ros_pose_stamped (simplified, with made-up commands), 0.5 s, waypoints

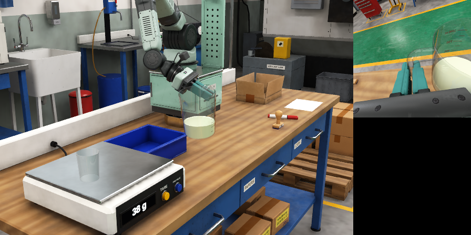R 314 307 231, -20 85 -48, 98 15 -14, 10. Camera 1499 1015 574, -78 -55 -29, -58 82 -1
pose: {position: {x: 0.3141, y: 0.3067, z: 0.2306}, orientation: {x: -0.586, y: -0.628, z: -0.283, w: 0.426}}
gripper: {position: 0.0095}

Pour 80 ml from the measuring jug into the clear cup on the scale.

pose: {position: {x: 0.4348, y: 0.3526, z: 0.2565}, orientation: {x: -0.705, y: -0.483, z: -0.326, w: 0.405}}
gripper: {position: 0.0004}
